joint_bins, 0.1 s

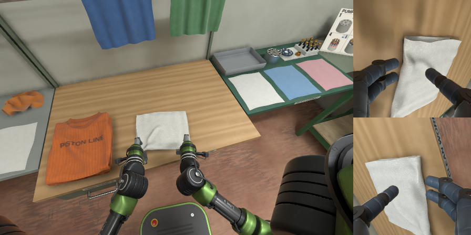R joints -46 -28 134 -64 -64 -113, 401 -105 876, 57 -6 -82, -80 19 -57, 40, tips 0 -29 145, 12 28 147, -12 28 146. L joints -36 -29 134 -50 -46 -126, 422 97 877, 57 -6 -82, 82 5 57, 39, tips 0 29 145, 12 -28 147, -12 -28 146. Torso joints 568. Base. Head -10 55. Camera 102 -13 1563, 56 -10 -82, -17 -98 0

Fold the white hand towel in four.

127 128 131 128 126 126 80 128 128 128 128 128 128 128 128 128 127 128 131 129 126 126 79 128 128 128 128 128 128 128 128 128 128 128 128 128 128 128
